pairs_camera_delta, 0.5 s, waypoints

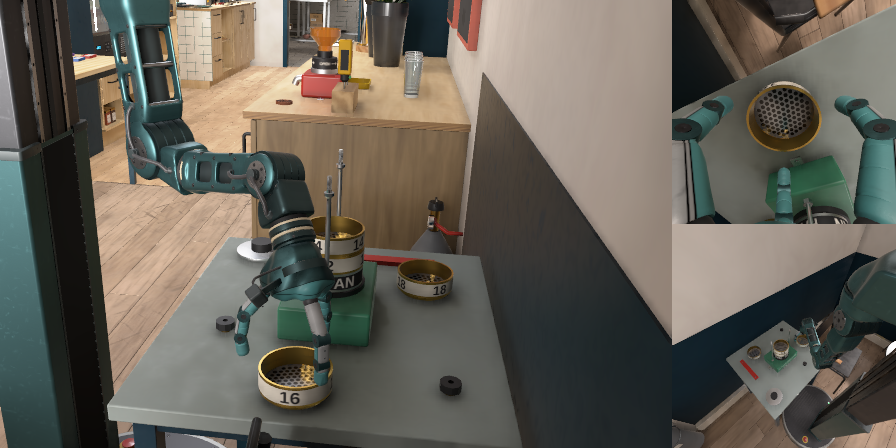R -56 173 909, -3 93 36, -49 -33 81, 129, tips 0 -73 152, 63 37 153, -63 36 153. Base. Camera 561, 4 -93 -36

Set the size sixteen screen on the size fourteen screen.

position x=+0 y=+25 z=+9 rotation rx=-0.1 ry=-0.3 rz=+0.0 grip=-15 thumb thumb_x=+0 thumb_y=+7 thumb_z=+0 index index_x=-7 index_y=-4 index_z=+0 middle middle_x=+7 middle_y=-4 middle_z=+0 | base forward=+0 left=+0 turn_left=-0.1
